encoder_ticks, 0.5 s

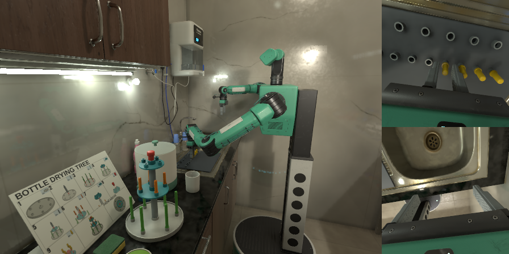R joints 125 79 -122 115 -83 89 -146, 477 -451 288, 0 1 -100, -1 -100 -1, 110. L joints 54 17 -67 82 54 -94 56, 609 49 37, -1 1 -100, 0 -100 -1, 26. Torso joints 756. Base. Camera 120 1424 609, 33 -91 -23, -94 -34 -2
3467,2946,661,3351,1101,3062,392,110,2662,2240,1280,2977,2667,975,2689,26,756,0,0,2048

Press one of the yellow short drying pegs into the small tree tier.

3467,2946,661,3351,1101,3062,392,110,2661,2242,1280,2980,2663,978,2690,0,756,0,0,2048
